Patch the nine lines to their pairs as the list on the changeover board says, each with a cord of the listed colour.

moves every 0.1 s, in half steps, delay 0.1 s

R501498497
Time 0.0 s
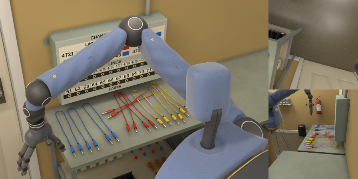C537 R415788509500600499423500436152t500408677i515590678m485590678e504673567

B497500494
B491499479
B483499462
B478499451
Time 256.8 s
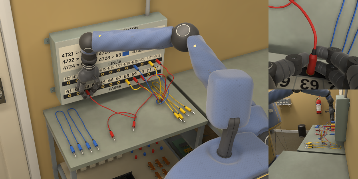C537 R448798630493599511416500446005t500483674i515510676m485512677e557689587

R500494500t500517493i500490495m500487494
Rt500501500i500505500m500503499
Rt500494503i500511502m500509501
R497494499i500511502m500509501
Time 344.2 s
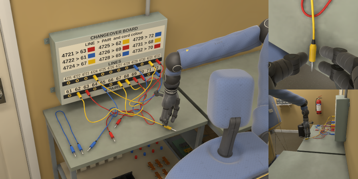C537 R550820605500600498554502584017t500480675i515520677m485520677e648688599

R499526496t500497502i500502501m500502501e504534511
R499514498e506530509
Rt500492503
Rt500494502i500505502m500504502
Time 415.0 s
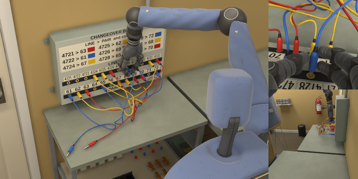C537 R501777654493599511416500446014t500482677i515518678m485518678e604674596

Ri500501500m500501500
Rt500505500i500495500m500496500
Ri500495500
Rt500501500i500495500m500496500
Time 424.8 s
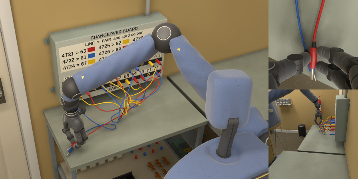C537 R435819563501600502581501441008t500485676i515515677m485515677e533681567

R481498490500486500500
R504498499502484499500e496506501
R514504503500486500500e507516517
R515508505e511522522
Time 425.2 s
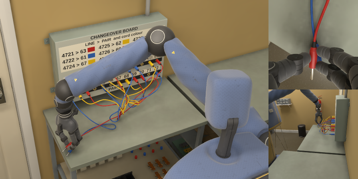C537 R432819562501600503587500450008t500485676i515515677m485515677e531682566

R510506503500498500500e505518513
hold
hold
hold
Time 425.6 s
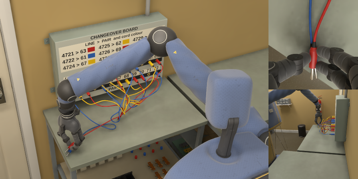C537 R434821563501600502588500452008t500485676i515515677m485515677e532684568

Rt500509496i500492497m500492497
R499500498496498501500t500503499i500497499m500497499
R502504499488492507500t500499500i500501500m500501500
R503508501482488509500t500502499i500499500m500499500
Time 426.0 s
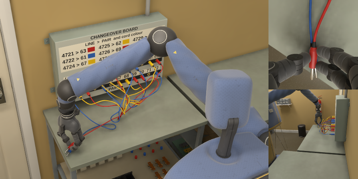C537 R434821562500600500588500453009t500484676i515515677m485515677e535685570

R503506501488492507500t500509496i500493498m500494498
R502504499494498502500t500516493i500487495m500488496
Rt500518492i500484494m500486495
R499502496
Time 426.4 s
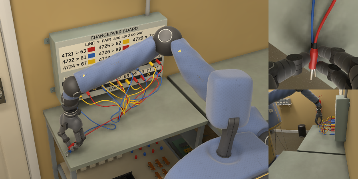C537 R434822563496600492590500457009t500484675i515516678m485515677e538687574

hold
hold
Rt500509497i500492498m500493498
Rt500501500i500499500m500499500
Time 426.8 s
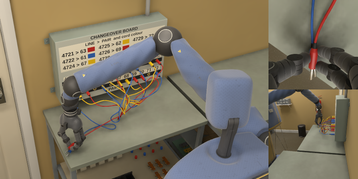C537 R434822563496600492590500457009t500484675i515516678m485515677e538687574

Rt500498500i500501500m500501500
Ri500502500m500502500
hold
hold
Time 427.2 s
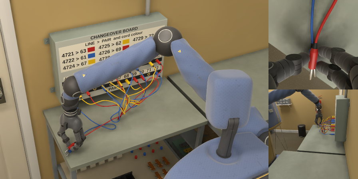C537 R434822563496600492590500457013t500482676i515519678m485516678e538687574

Ri500499499
hold
Rt500498501i500499500m500496500
Ri500500501
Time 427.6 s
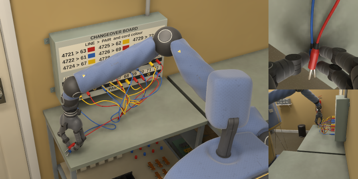C537 R434822563496600492590500457014t500482676i515519678m485517678e538687574

Rm500496500
Rm500496500
Ri500500499m500495500
Rm500499500
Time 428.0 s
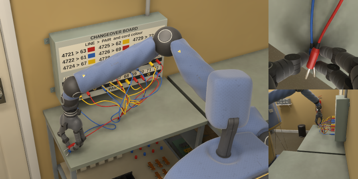C537 R434822563496600492590500457014t500480677i515520679m485513678e538687574

Rt500508497i500492497m500496498
Rt500516493i500486495m500490495
Rt500522491i500482494m500485493
Rt500520491i500484494
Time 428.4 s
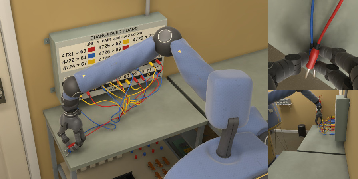C537 R434822563496600492590500457010t500482676i515518677m485511678e538687574

hold
hold
R501492497
R502478499502502499500
R503458503504510499500
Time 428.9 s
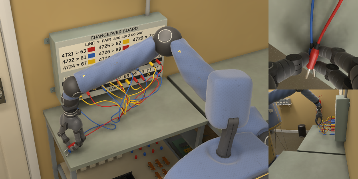C537 R434821563496600492590500457009t500483676i515517678m485511677e539686574

R506438510504522499500
R510426524504534499500
R511422539502546499500
R510422548500556500500
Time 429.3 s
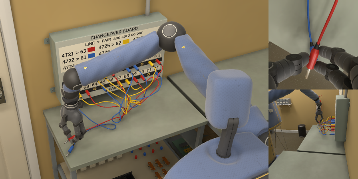C537 R436808567496600496580501440009t500482676i515517678m485511677e545679575

R510428552499562498500e526486511
R507436551499564498500e517488506
R505442545502564499500
R501450540502566499500
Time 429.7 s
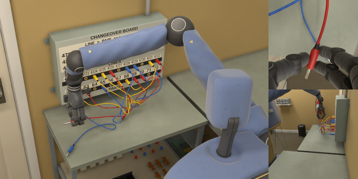C537 R438793579494600497543500410009t500482676i515517678m485511677e551676578

R500458537500564500500
R497462536500564500500
R499462535502564499500e492492490
R498464533502564499500e488480481
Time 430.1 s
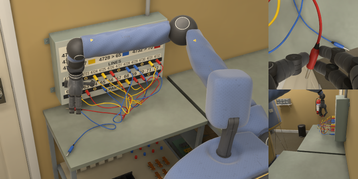C537 R438784588494600500494500400009t500482676i515517678m485511677e552676578

R495462532500564500500e485476478
R495466536500564500500e480482478
R492470540502564499500e476498482
R488480546502564499500e465504477
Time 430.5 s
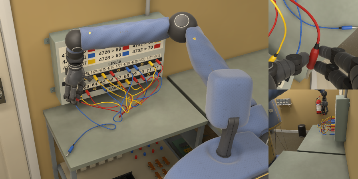C537 R438776597495600503448500415009t500482676i515517678m485512677e549671574

R479492556500564500500e454516475
R476500553500554500500
R478506543502538499500
R484506526502522499500e464522484
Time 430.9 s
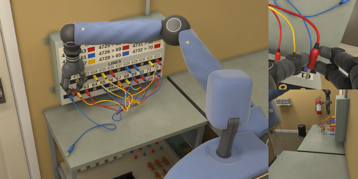C537 R434775609497600504416500445009t500482676i515517678m485512677e541676570

hold
hold
R501496497
hold
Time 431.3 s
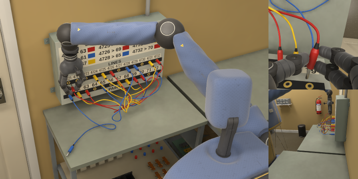C537 R432776611497600505413500451009t500482676i515517678m485512677e539676569

hold
hold
R496500501503486501500
R492502507503472503500
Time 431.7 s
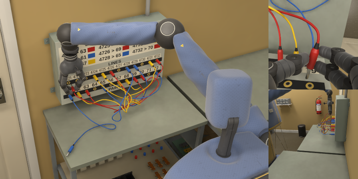C537 R432776612497600505414500449009t500482676i515517678m485512677e539676569

R490500513503478503500
R490498517503490501500
R490498517
R489498515
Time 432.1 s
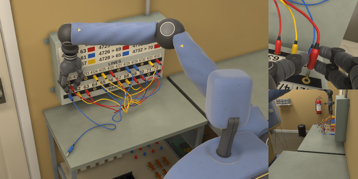C537 R430777615495600506422500438009t500482676i515517678m485512677e537677568

R491498514501502502500
R492498512503506501500
hold
R498498501t500518492m500484493
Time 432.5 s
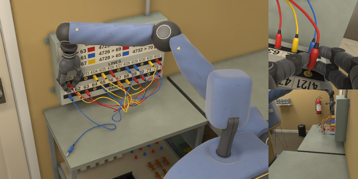C537 R428777619495600507420500440009t500482676i515517678m485512677e535678567

hold
hold
R504498494503506501500t500514495i500488496m500488495
R506500489503510503500t500505499i500496499m500496499
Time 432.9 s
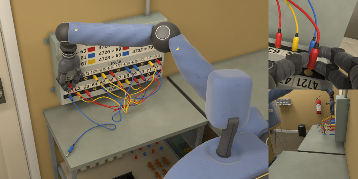C537 R428777619495600508419500441009t500482676i515516677m485512677e536678568

R507500484503510503500t500499500i500501500m500501500
R508500482503508503500t500498499i500503500m500502500
R506498487503506503500t500499499i500504500
Ri500502500
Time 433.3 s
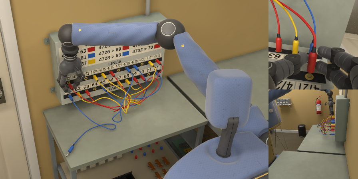C537 R430777617493599511416500446014t500480676i515518677m485515678e541677571

hold
Rt500498501i500497501m500496500
Ri500496501
Rm500499500
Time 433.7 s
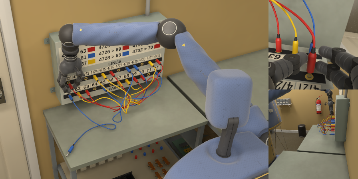C537 R429777616493599511416500446015t500478676i515517678m485513678e541677571

Ri500494500m500501500
Ri500494500
Ri500494500
Ri500494500
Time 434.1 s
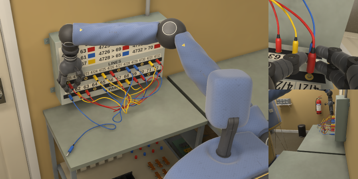C537 R429777616493599511416500446013t500478677i515512679m485514678e541677571

Rt500514495i500489495m500489496
Rt500526488i500481490m500480491
Rt500521491i500485492m500485493
Rt500521491i500484492m500485493
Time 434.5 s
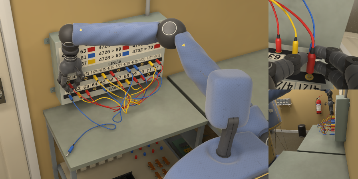C537 R429777616493599511416500446007t500481676i515509678m485511677e541677571

Rt500524489i500482491m500482492
R499496498t500526488i500480490m500480491
R497496503
R495496509t500527486i500479488m500479489
R492496512t500531484i500476487m500476488
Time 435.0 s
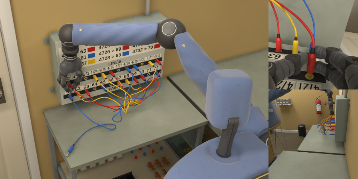C537 R429777617493599511416500446007t500481676i515509678m485511677e540677571

R490496517t500534481i500473485m500473486
R490496519t500535480i500471484m500472485
R491494516
R494494511
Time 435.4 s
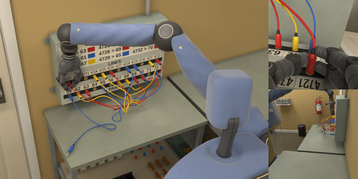C537 R428777620493599511415500447006t500482675i515509678m485511677e537679569

hold
hold
hold
R499494503t500519492i500485493m500485494
R500494500t500499500i500499500m500499500
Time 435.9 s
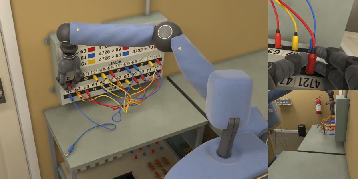C537 R428777620493599511415500447006t500482675i515509678m485511677e537679569

R502496499t500499500i500501500m500501500
Rt500498500i500502500m500502500
R500496500t500497499i500503499m500503499
hold
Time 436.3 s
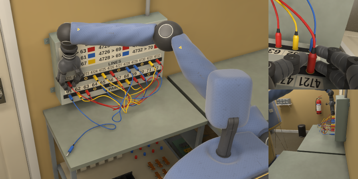C537 R428777620493599511415500447013t500479675i515513678m485514678e537679570

Rt500498500m500502499
R502494495t500501500m500501500
R504480488t500504500
R510464477500496500500t500504500e505476491
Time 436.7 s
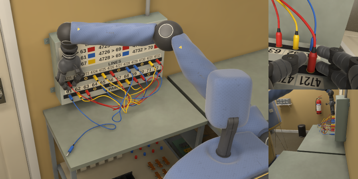C537 R428776619493599511416500446014t500478675i515514678m485516677e538677569

R525454449497486499500t500502500i500504500m500503500
R538456422496472495500t500497501i500508500m500506500
R542468406495454493500m500506501
R536484402493440492500t500496501e535458497
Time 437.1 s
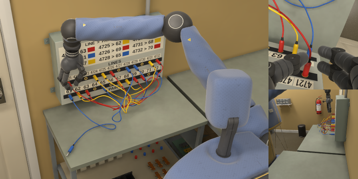C537 R435767604493599508429501430020t500478676i515520677m485521677e548666570

R522496416493428494500t500498501e520466490
R506504433496424495500e502476484
R497508443499424496500e492482480
R492508447499424496500e487484477
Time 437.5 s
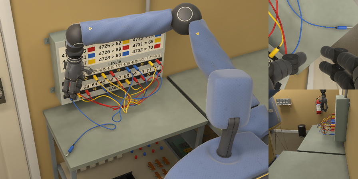C537 R437768589494600502478501403023t500476677i515522678m485522678e552658566

R493508451499424498500e484486476
R493508451497424499500e486484475
R494508453499424498500
R492508452499424498500
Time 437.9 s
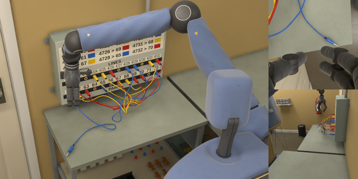C537 R436770579495600499536500407023t500476677i515522678m485522678e549652560

R492514454499424498500
R492524454500424500500
R492554454500428500500
R494584457500434500500e465538503
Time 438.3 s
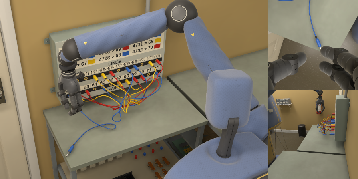C537 R434777569497600497581500441023t500476677i515522678m485522678e544651553

R496604467500450500500e468568532
R496600480500468500500e472576543
R499576486500480500500
R500548489501488502500
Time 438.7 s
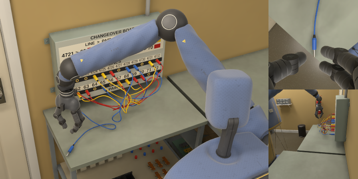C537 R433798564499600496594499467023t500476677i515522678m485522678e538663559

R501520491
hold
R499498498500500500500
hold
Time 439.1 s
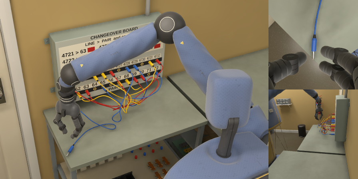C537 R433801563498600496595500469023t500476677i515522678m485522678e537665560

R499502498t500502500i500498500m500498500
R500512496t500504499m500497499e496522512
R500526494503500501500t500502500m500498500e494540524
R500548494504500500500t500504498i500498499m500497499e487548522
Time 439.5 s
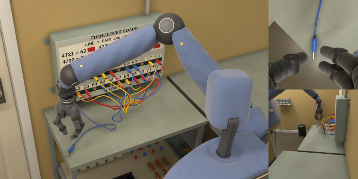C537 R433805562498600496595501469019t500479676i515521678m485520678e537669563

R501564491504500500500t500499500i500501500m500501500
R498570490504500500500i500500501m500500501e480554514
R499566492504502500500t500498501i500500501m500501501e487566527
R500546496e493554524
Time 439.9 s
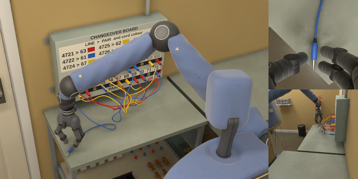C537 R433820561498600499595502469019t500479676i515521678m485520678e533680567

R501530497
R501520497
R501516497
hold
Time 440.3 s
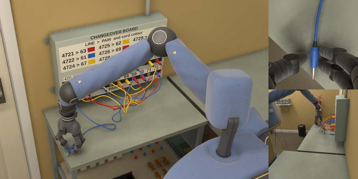C537 R433825561498600500595502468019t500478676i515520678m485520678e532685568

R499508498t500504500i500496500m500496500
hold
Rt500504500
Rt500504500i500496500m500496500
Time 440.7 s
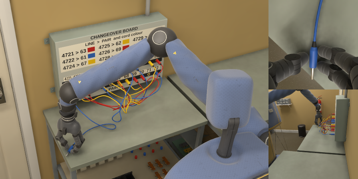C537 R433825561498600500595502468013t500481676i515516677m485517678e532685568

Rm500496501
Rt500501500i500496500
Rt500502499i500499500m500499500
Rt500508497i500496498m500496498
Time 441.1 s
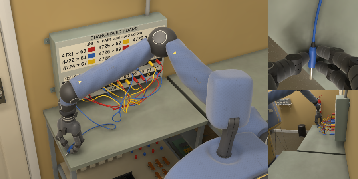C537 R433825561498600500595502468011t500481677i515514678m485514678e532685569

Rt500514495i500493497m500493497
Rt500515494i500491496m500491496
hold
Ri500490497m500490497
hold
R501504497
hold
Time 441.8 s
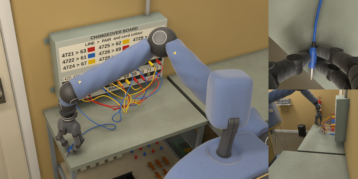C537 R433825561498600500595502468008t500484676i515514677m485514677e532685568

R501504497
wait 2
Rt500514494i500490496m500490496e501516508
Re506534521
Re509546529
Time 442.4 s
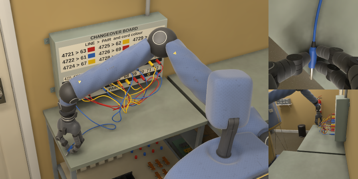C537 R433825561498600500595502468007t500484676i515514677m485514677e533687570

Re509548529
Re509552529
Re508552527
R496502491500496500500e499538513
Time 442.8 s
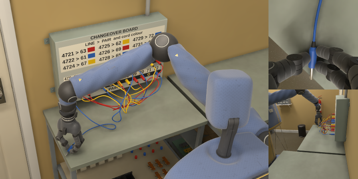C537 R433825561498600500595502468007t500484676i515514677m485514677e536696576

R492498480500490496500e482520492
R487498468501486493500
R483498464501482491500
R482498466500482485500
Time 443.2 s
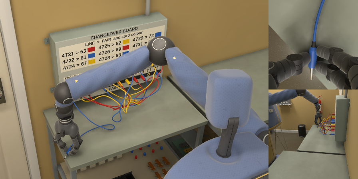C537 R431825556502600500598498478007t500484676i515514677m485514677e530698572

R482500471499486477500
R485502478497492471500
R486502486496496469500
R491498493497498475500t500507497i500494498m500494498e428536421
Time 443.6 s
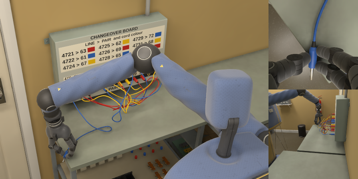C537 R428825552522598498597478486007t500484676i515514677m485514677e513700554

Rt500501500i500499500m500499500
R501498497501500497500t500499500i500501500m500502500
R504498499t500498500i500502500m500502500
hold
